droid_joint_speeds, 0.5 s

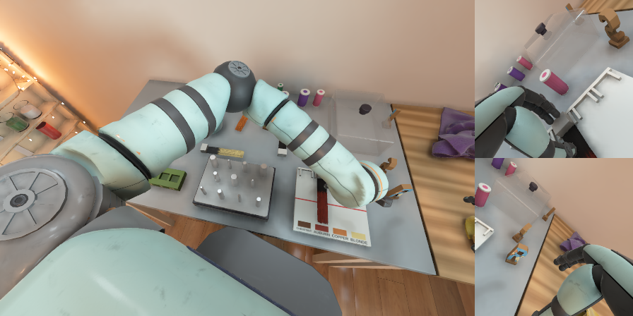R joints 10 65 6 140 86 -107 79, 391 -317 957, 0 0 -100, 100 0 0, 81, tips 13 -10 103, 18 89 104, 3 90 105. L joints 92 15 -93 99 85 -112 161, 428 -67 852, 0 0 -100, -97 -25 0, 39, tips 13 -14 105, 18 -65 105, 3 -65 105. Torso joints 234. Base. Head 28 52. Camera 127 33 1343, 43 29 -86, 47 -88 -7

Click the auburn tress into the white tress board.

[0.01, 0.00, -0.01, -0.01, 0.00, 0.00, -0.01, 0.00, 0.000, 0.000, 0.000, 0.000, 0.000, 0.000, 0.000, 0.000, 0.000, -0.08, -0.04, -0.04, -0.07, -0.10, 0.05, -0.02, 0.51, 0.000, 0.000, 0.000, 0.000, 0.000, 0.000, 0.000, 0.000, 0.000, 0.000, 0.000, 0.000, 0.000, 0.00, 0.00]
